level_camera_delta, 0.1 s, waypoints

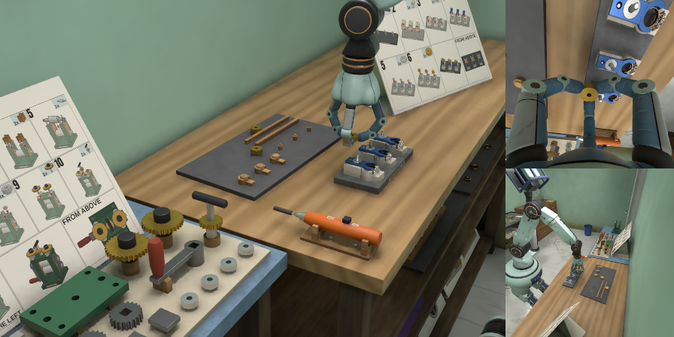R 187 515 1112, -2 100 0, 63 1 -77, 20, tips 0 -19 132, 15 9 132, -16 8 131. Base. Camera 584, -1 46 89, 100 2 0

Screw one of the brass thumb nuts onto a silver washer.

R506500462500464499486t500504498i494496496m506497496 B500500500
